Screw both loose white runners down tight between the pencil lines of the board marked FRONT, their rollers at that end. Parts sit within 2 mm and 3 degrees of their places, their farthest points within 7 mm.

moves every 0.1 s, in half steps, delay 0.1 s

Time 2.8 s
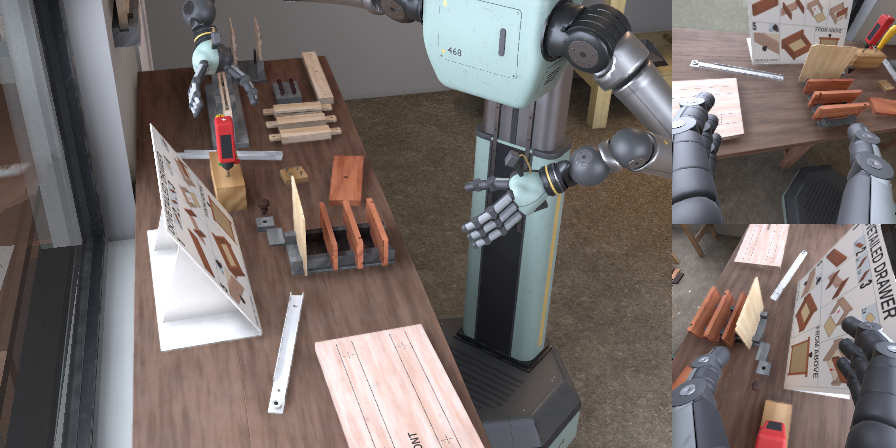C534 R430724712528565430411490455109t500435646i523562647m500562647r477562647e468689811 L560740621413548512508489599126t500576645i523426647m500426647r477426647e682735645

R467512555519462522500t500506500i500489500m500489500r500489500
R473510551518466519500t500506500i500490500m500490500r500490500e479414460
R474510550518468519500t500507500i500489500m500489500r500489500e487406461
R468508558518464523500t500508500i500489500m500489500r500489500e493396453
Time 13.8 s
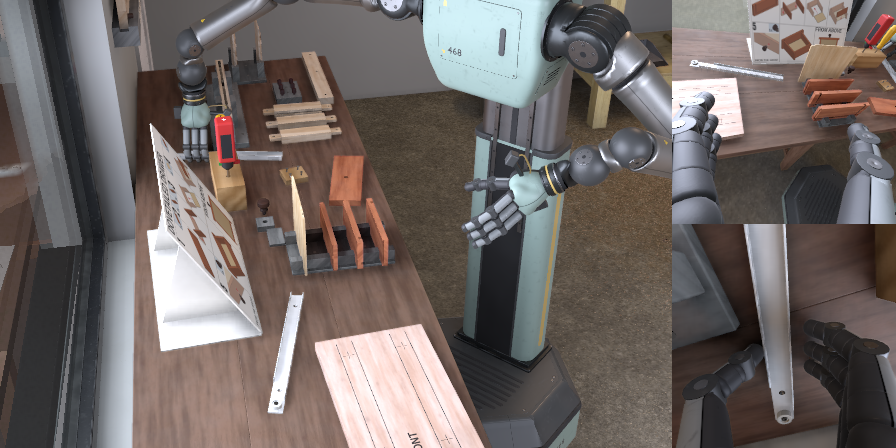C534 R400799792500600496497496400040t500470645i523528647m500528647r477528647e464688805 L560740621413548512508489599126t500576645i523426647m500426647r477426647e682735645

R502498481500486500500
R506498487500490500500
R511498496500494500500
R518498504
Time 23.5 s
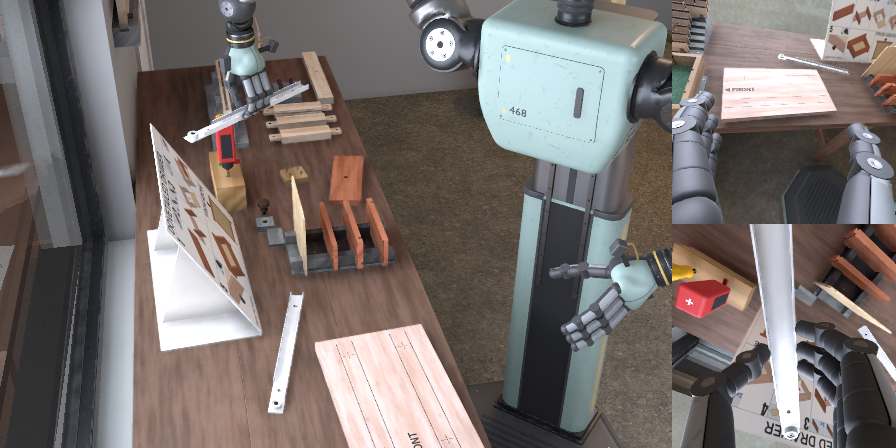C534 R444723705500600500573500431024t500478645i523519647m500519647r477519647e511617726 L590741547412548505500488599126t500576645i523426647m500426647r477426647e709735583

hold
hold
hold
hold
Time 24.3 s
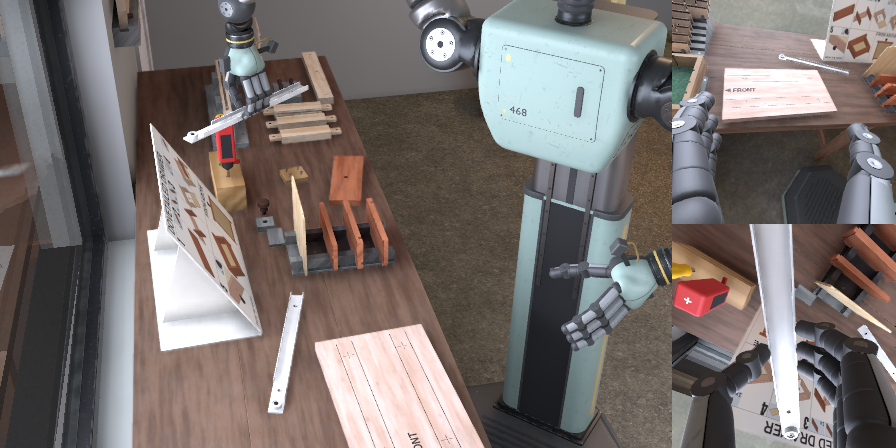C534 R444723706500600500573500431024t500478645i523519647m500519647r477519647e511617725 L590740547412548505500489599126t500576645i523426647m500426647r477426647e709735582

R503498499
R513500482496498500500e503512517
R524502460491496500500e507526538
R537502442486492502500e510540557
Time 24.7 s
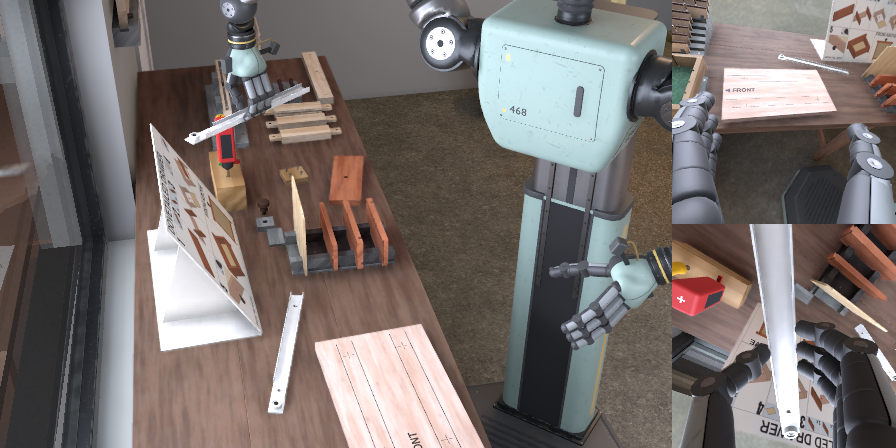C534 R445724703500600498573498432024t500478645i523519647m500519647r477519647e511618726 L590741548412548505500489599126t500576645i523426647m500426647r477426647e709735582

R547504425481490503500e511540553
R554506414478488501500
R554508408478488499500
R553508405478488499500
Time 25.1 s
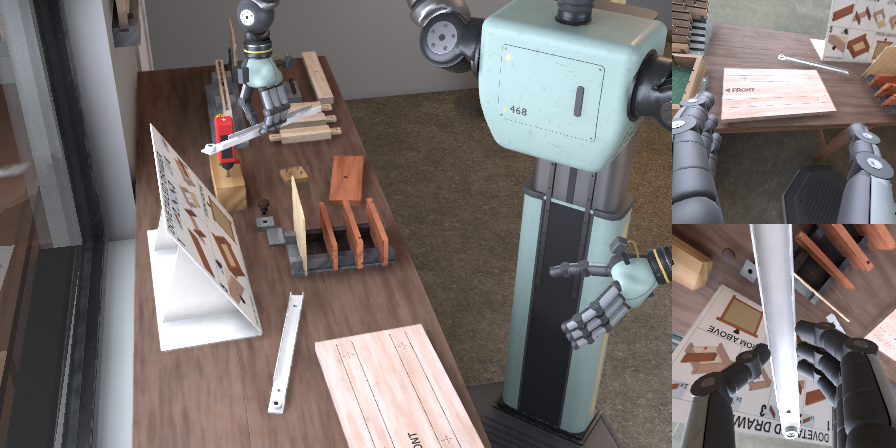C534 R455725686500599483579490439024t500478645i523519647m500519647r477519647e514625737 L590740548412548505500489599126t500576645i523426647m500426647r477426647e709735582

R554508408478488501500
R554508408478488501500
R553508412478490501500
R553508410476490500500
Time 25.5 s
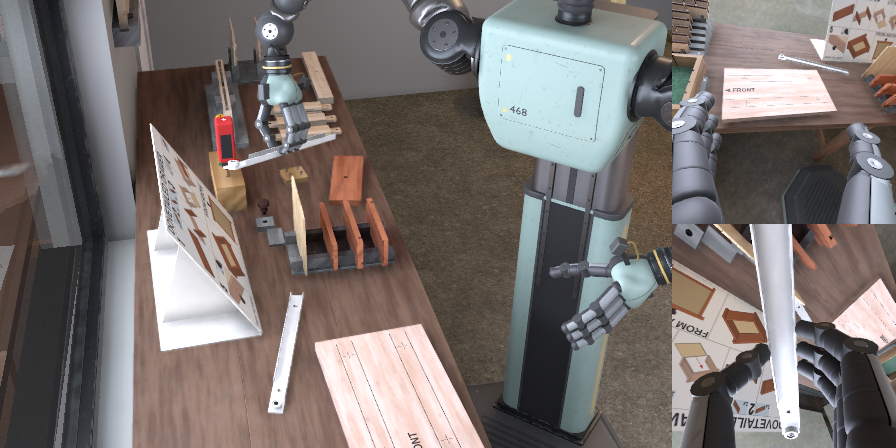C534 R465728665501595469584482448024t500478645i523519647m500519647r477519647e512632742 L590740548412548505500489599126t500576645i523426647m500426647r477426647e709735582

R553508410476488500500
R554510408478488501500
R551510409478488501500
R554508408478488501500
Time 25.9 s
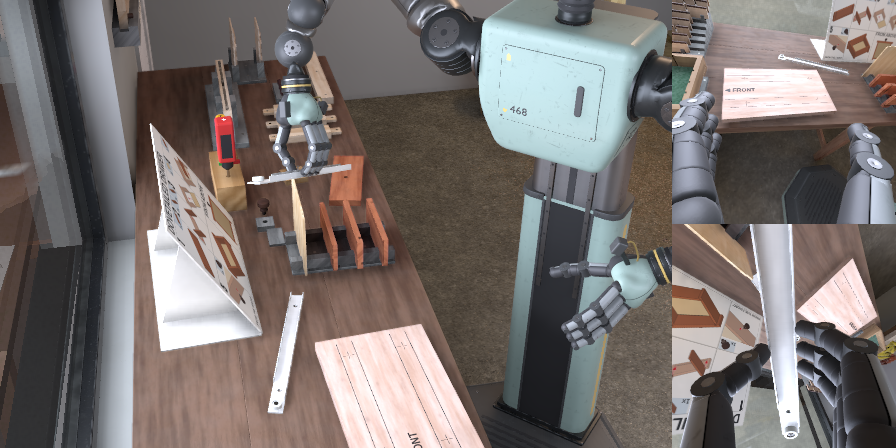C534 R477730644504588453588475459024t500478645i523519647m500519647r477519647e506641743 L590740548412548505500489599126t500576645i523426647m500426647r477426647e709735582

R551508411478488501500
R553508410476488500500
R553508410476488500500
R551508409477490503500
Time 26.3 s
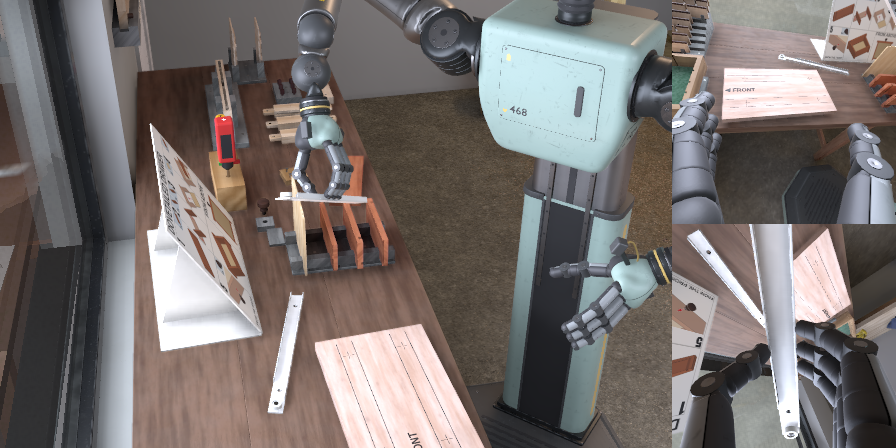C534 R487732624508580440591469472024t500478645i523519647m500519647r477519647e495651740 L590740548412548505500489599126t500576645i523426647m500426647r477426647e709735582

R552510407477490503500
R552510407478488501500
R551508409478488501500
R549508410478490501500
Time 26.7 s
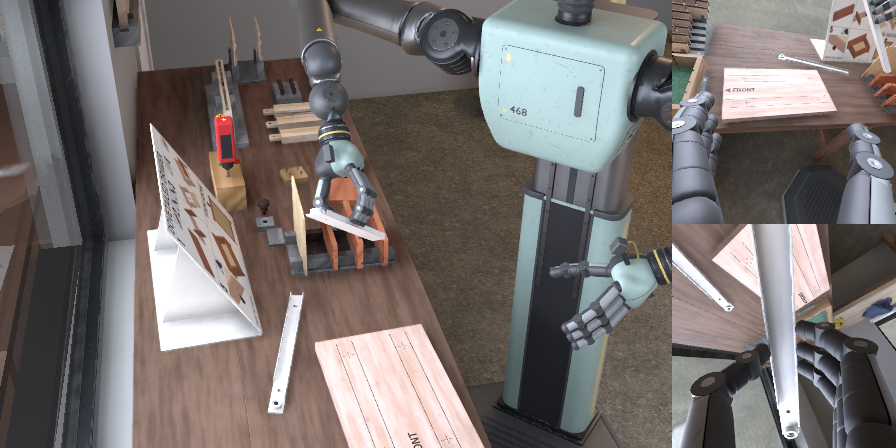C534 R498734603513569429593467485024t500478645i523519647m500519647r477519647e482669730 L590740548412548505500489599126t500576645i523426647m500426647r477426647e709735582

R550512408479488502500
R543518408487486505500
R538526405495484506500
R530540408509482510500
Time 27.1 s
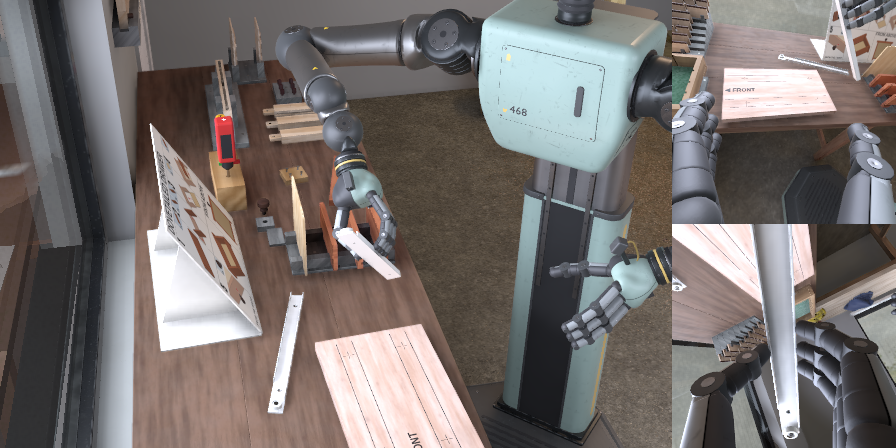C534 R508738582519561423595468498024t500478645i523519647m500519647r477519647e474694713 L590740548412548505500489599126t500576645i523426647m500426647r477426647e709735582

R522550411522480514500e490570340
R511556422536480518500e496534327
R503560434543480521500e505504323
R498562445547480523500e511476332
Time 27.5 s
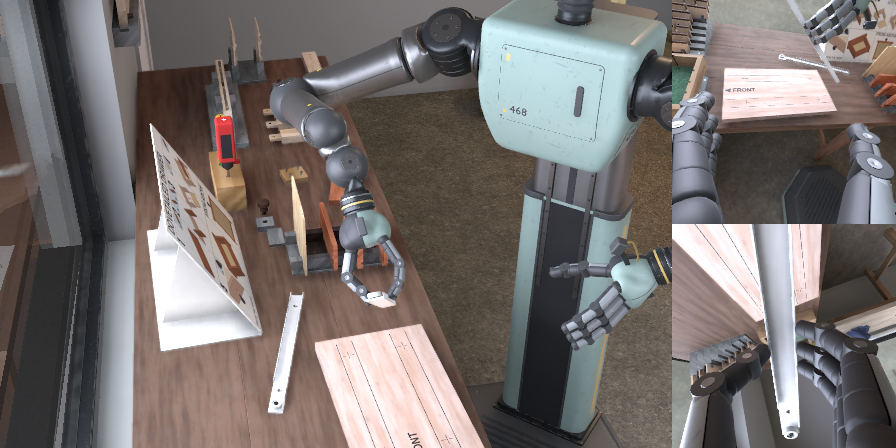C534 R512750564522576439597478508024t500478645i523519647m500519647r477519647e472709681 L590740548412548505500489599126t500576645i523426647m500426647r477426647e709735582

R495562452549480522500e518444337
R494560456549482522500e532432344
R491560457547482523500e552432348
R492562459543484521500e571440354
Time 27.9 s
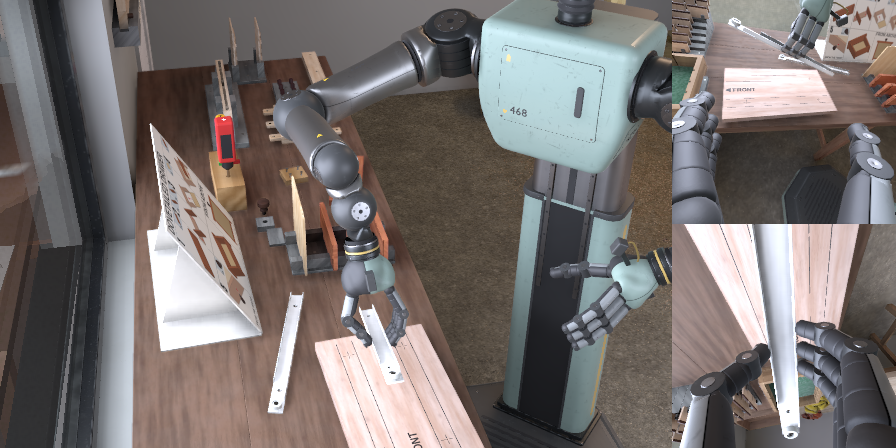C534 R510764554515595474598490517024t500478645i523519647m500519647r477519647e476700646 L590740548412548505500489599126t500576645i523426647m500426647r477426647e709735583

R492564464539486520500e590454367
R496564474529490513500e584470400
R497564488514496508500e557488436
R496558498505498504500e532500473
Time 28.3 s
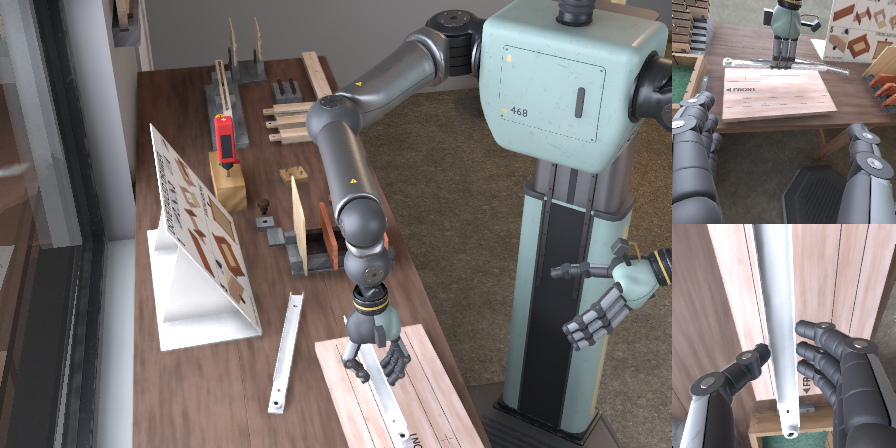C534 R508778547504600500597496524024t500478645i523519647m500519647r477519647e493690619 L590741547412548505500489599126t500576645i523426647m500426647r477426647e709735583

R498546504e519504482
R498526504e510504493
R501510503e504504500
R501500503
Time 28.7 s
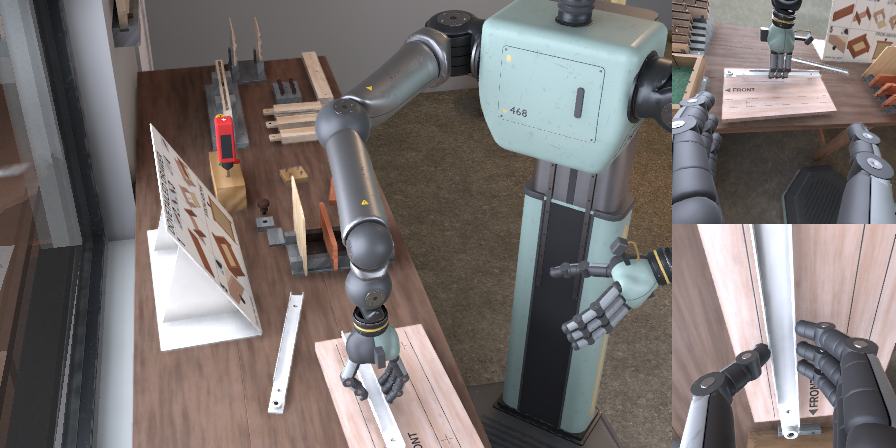C534 R507787547503600501597497525024t500478645i523519647m500519647r477519647e497690615 L590740548412548505500489599126t500576645i523426647m500426647r477426647e709735583

Rt500507498i500495498m500495498r500495498
hold
hold
hold
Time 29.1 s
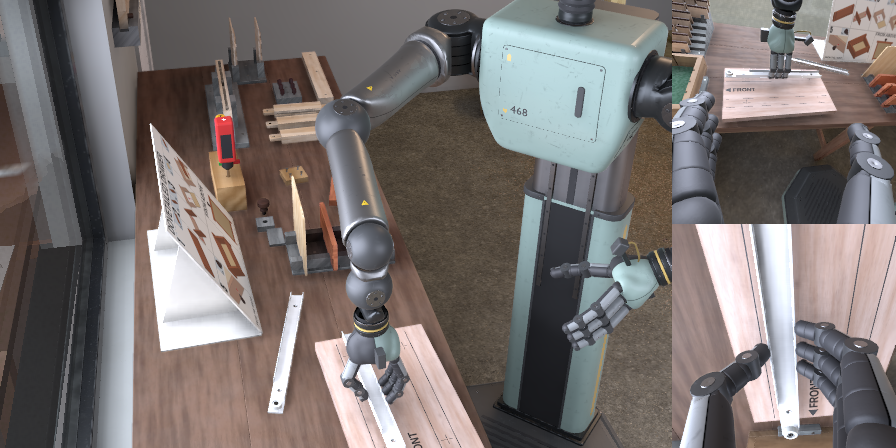C534 R508787547503600501597497525024t500477645i523519646m500519646r477519646e497690615 L590741548412548505500489599126t500576645i523426647m500426647r477426647e709735583

R498498504
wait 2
R491508505500502500500e504498495
R485516504e506496496
R488518503e508502492
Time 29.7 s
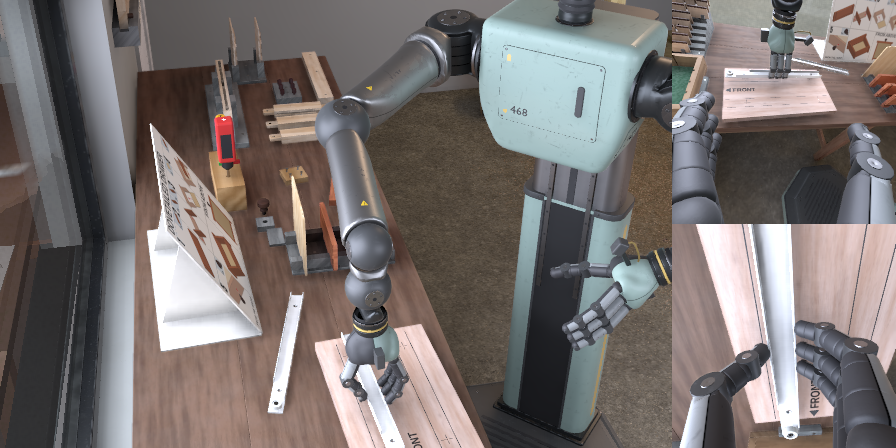C534 R507788547503600501597497524024t500477645i523519646m500519646r477519646e497690615 L590741548412548505500489599126t500576645i523426647m500426647r477426647e709735583

R492518503
R498516504
R498512504
R500508504
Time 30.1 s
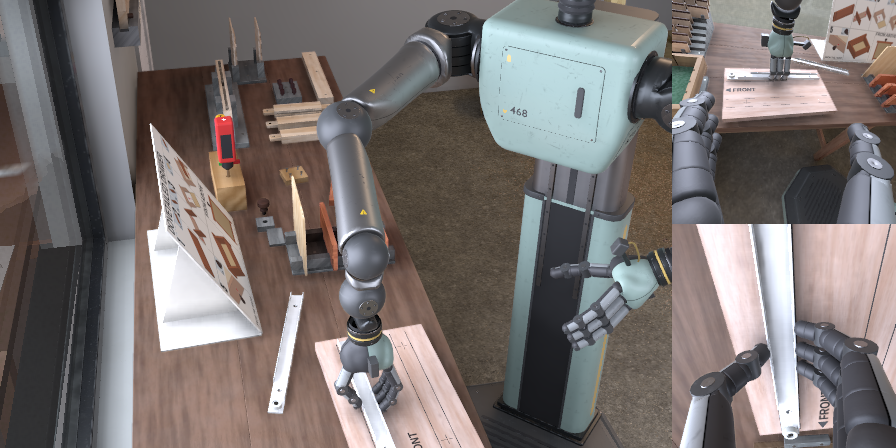C534 R505792547503600501597497524024t500477645i523519646m500519646r477519646e498691614 L590741547412548505500489599126t500576645i523426647m500426647r477426647e709735583

R500502504
hold
hold
R500498504
R500494504
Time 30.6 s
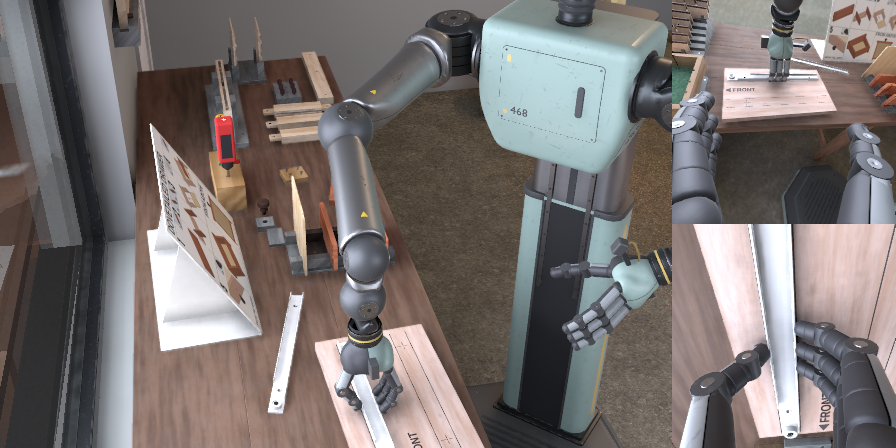C534 R505793547503600501597497524024t500477645i523519646m500519646r477519646e498692614 L590740548412548505500489599126t500576645i523426647m500426647r477426647e709735583

R500496504
R500498504
R500500504
R500502504
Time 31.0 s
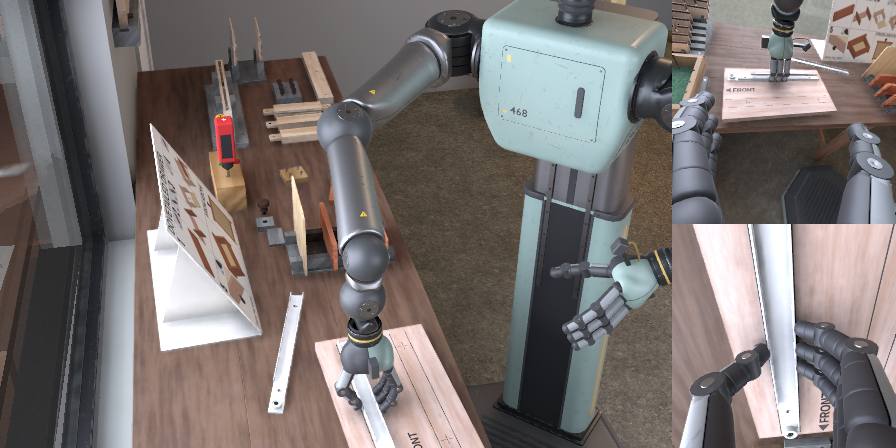C534 R505793548503600501597497524024t500477645i523519646m500519646r477519646e498692614 L590740548412548505500489599126t500576645i523426647m500426647r477426647e709735583

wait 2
R500500504t500504499i500498500m500498500r500498500
R500498504t500501500i500500501m500499500r500499500
R498496504t500499500i500501500m500501500r500501500
hold
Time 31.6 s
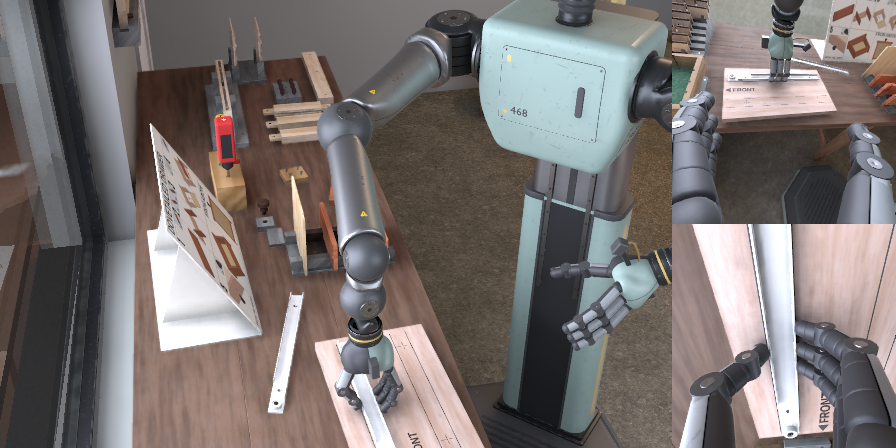C534 R505793548503600501597497524025t500477645i523519647m500519647r477519647e498692615 L590741548412548505500489599126t500576645i523426647m500426647r477426647e709735583

Rt500499499i500501499m500501499r500501499
R501498503t500499500i500501500m500501500r500501500
Rt500495500i500505500m500505500r500505500
Rt500492500i500509500m500509500r500509500
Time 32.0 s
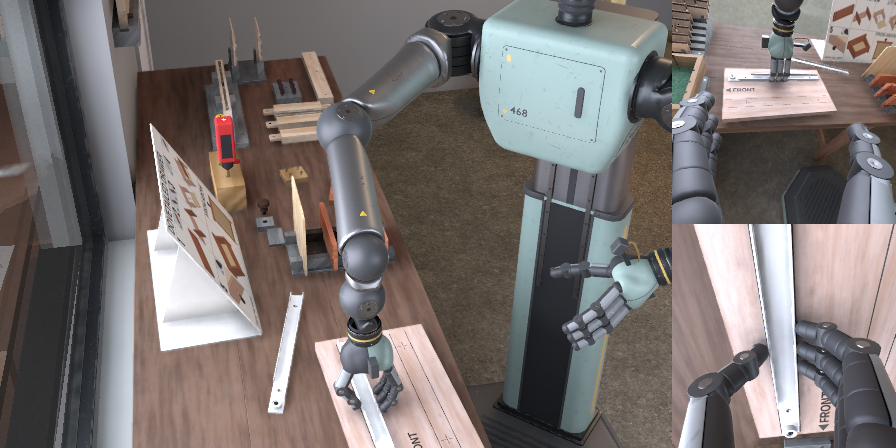C534 R505793548503600501597497524028t500475645i523521646m500521646r477521646e498692615 L590740548412548505500489599126t500576645i523426647m500426647r477426647e709735583

R501496503t500494500m500508500r500508500
R501494503
R498486504
R498480504
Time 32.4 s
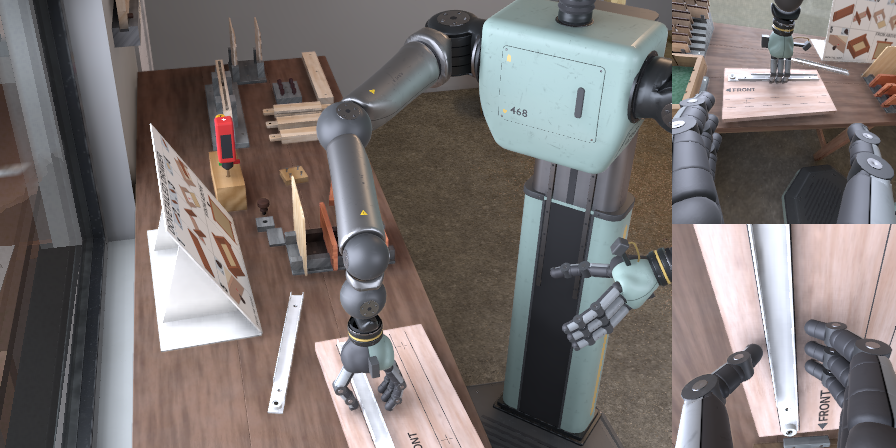C534 R505792548503600501597497524043t500469645i523529646m500529646r477529646e498691615 L590740548412548505500489599126t500576645i523426647m500426647r477426647e709735583

R499484502
hold
hold
hold
R500478504
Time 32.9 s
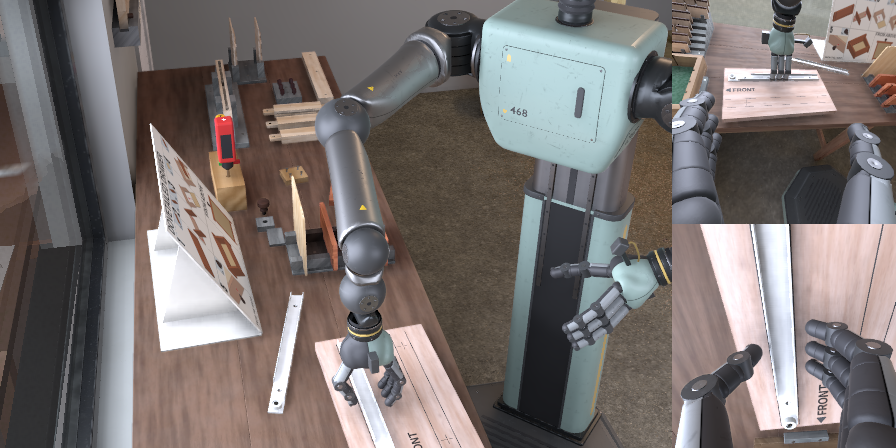C534 R505790548503600501597497524043t500469645i523529646m500529646r477529646e497690615 L590740548412548505500489599126t500576645i523426647m500426647r477426647e709735583

R499454502498500499500e491468505
R498434499495500498500e483448510
R495428496487502494500e467454525
R491422485472506490500e443464558
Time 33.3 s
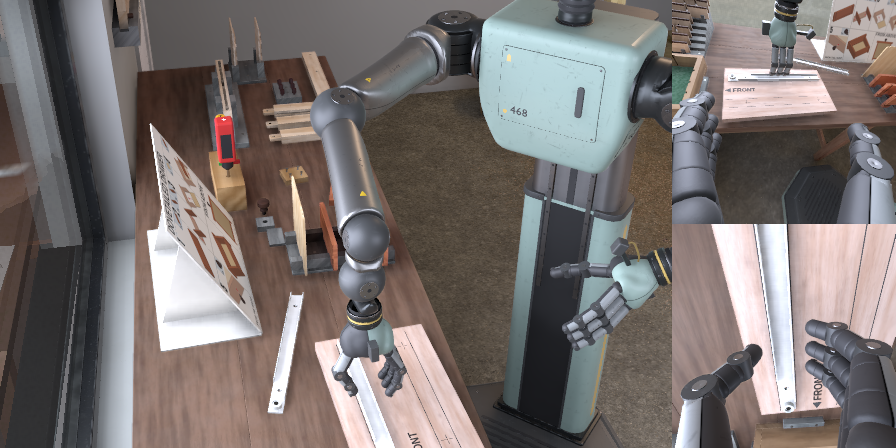C534 R505782547504600499597497524043t500469645i523529646m500529646r477529646e494683616 L590740547412547505500489599126t500576645i523426647m500426647r477426647e709735583

R485420474457508483500e426482583
R483420470450508480500
R482422472448508479500
R474426480448510479500
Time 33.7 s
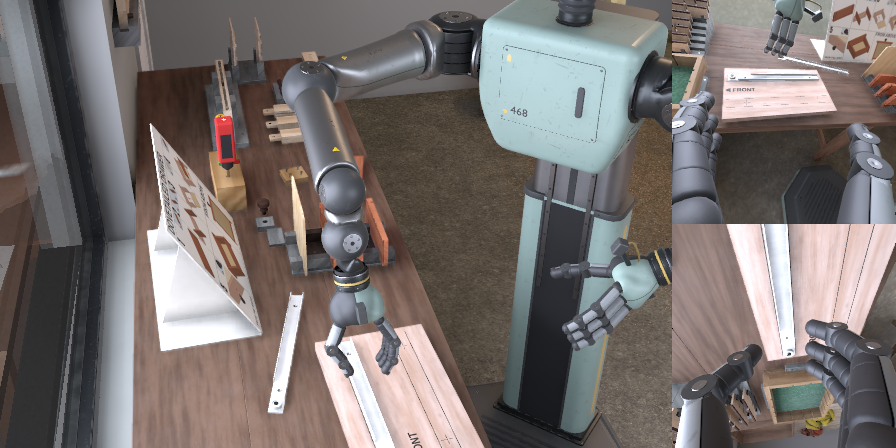C534 R503765541513595472598493521043t500469645i523529646m500529646r477529646e480679633 L590741548412547505500489599126t500576645i523426647m500426647r477426647e709735583

R461438494451514482500
R443472529467516492500
R431508561486516498500
R431532576503514503500
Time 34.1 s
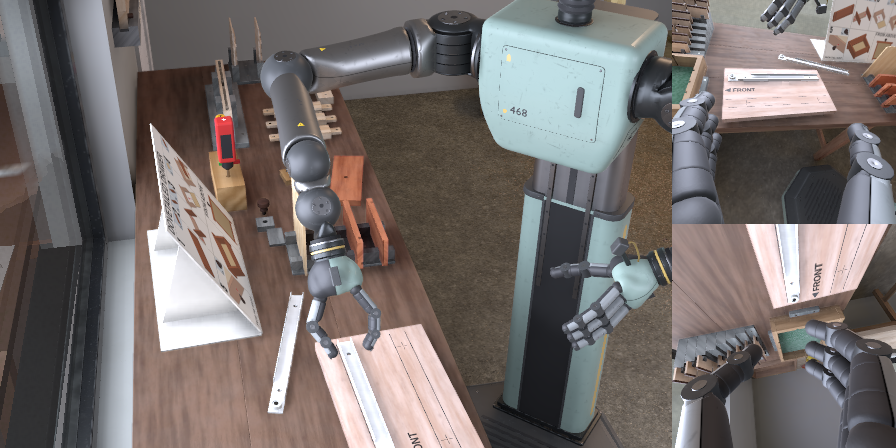C534 R495753540519579441598488515043t500469645i523529646m500529646r477529646e470683656 L590740548412547505500489599126t500576645i523426647m500426647r477426647e709735583

R438542580516512507500
R448544582525510509500
R454542583528508506500
R457540586535508505500
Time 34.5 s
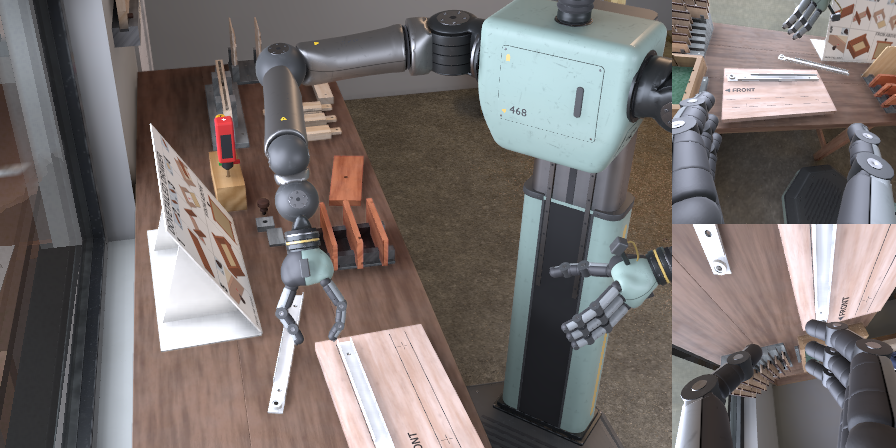C534 R481762557510584447599491505043t500469645i523529646m500529646r477529646e467684668 L590740548412548505500489599126t500576645i523426647m500426647r477426647e709735583

R461538592540508505500
R467534595544506504500e502482481
R471534594547506503500e502476466
R473538589547506503500e507486459
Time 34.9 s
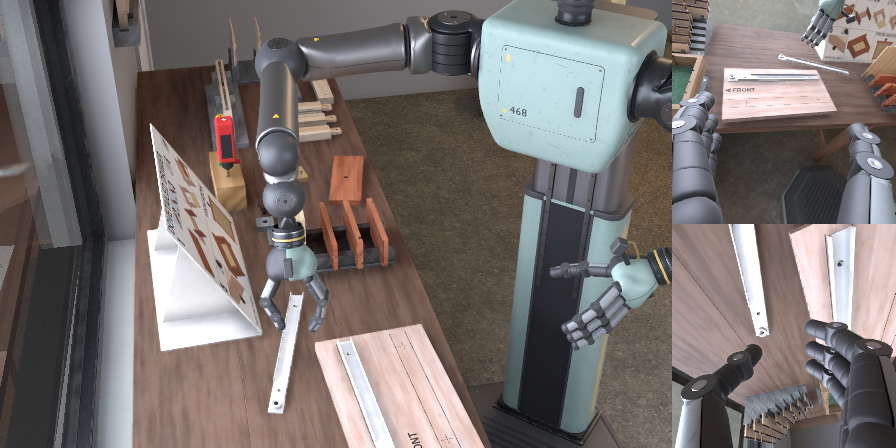C534 R472770577505596472600494497043t500469645i523529646m500529646r477529646e467682669 L590740548412548505500489599126t500576645i523426647m500426647r477426647e709735582

R479540576540504503500e508490458
R490544548526502501500e508494462
R496540520e504506476
R500522504e503504488
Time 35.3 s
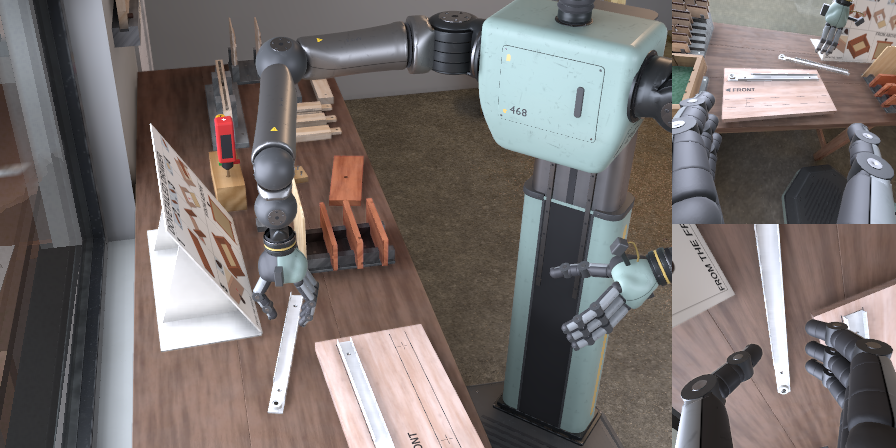C534 R468778593503600498600497493043t500469645i523529646m500529646r477529646e468680662 L590741548412548505500489599126t500576645i523426647m500426647r477426647e709735583

Re502500495
hold
hold
hold
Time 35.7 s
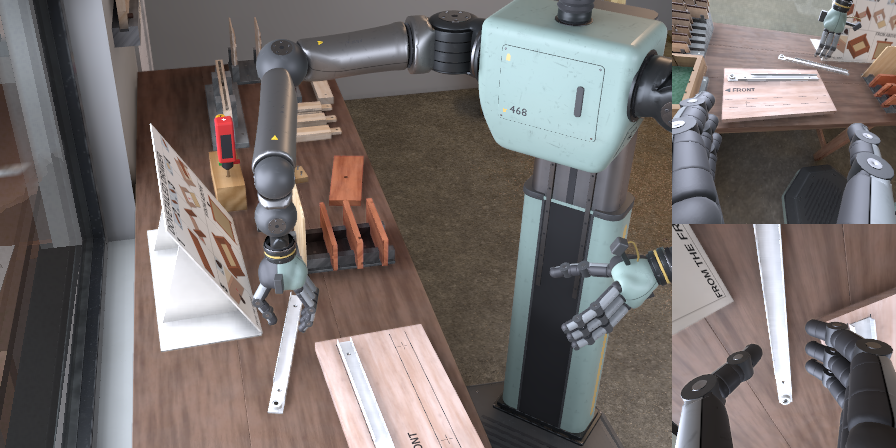C534 R467782594503600500600497492043t500469645i523529646m500529646r477529646e468680661 L590740548412548505500489599126t500576645i523426647m500426647r477426647e709735583

hold
R503498499
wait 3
R498518504
R496538505500502500500
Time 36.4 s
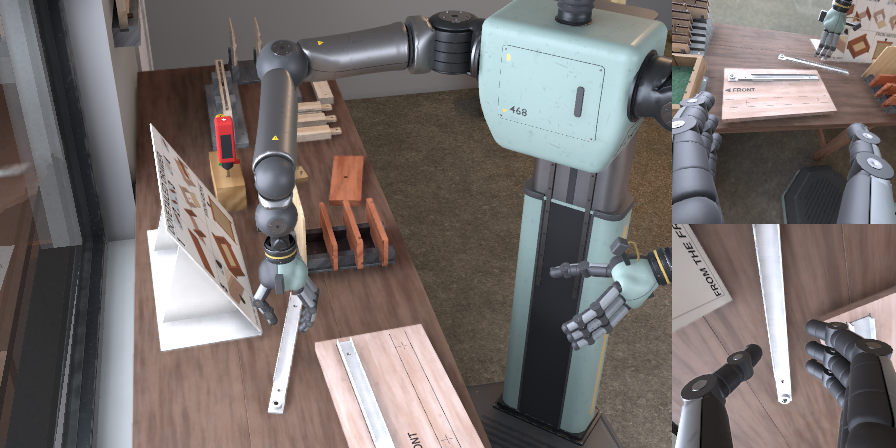C534 R468782593503600500600497492043t500469645i523529646m500529646r477529646e469680661 L590740548412548505500489599126t500576645i523426647m500426647r477426647e709735583

R495546506
R496542505
R498538505
R498528504
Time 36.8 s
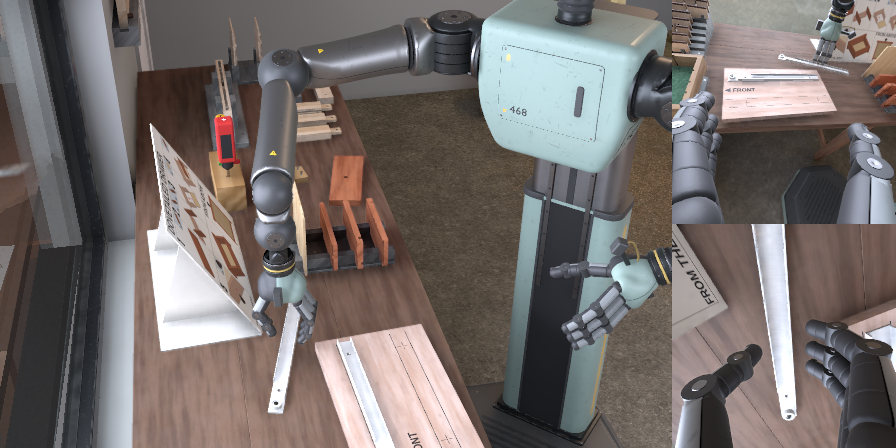C534 R466791594503600500600497492043t500469645i523529646m500529646r477529646e469685659 L590740548412548505500489599126t500576645i523426647m500426647r477426647e709735583

R501522503
R502520501
R502520501
R502518501
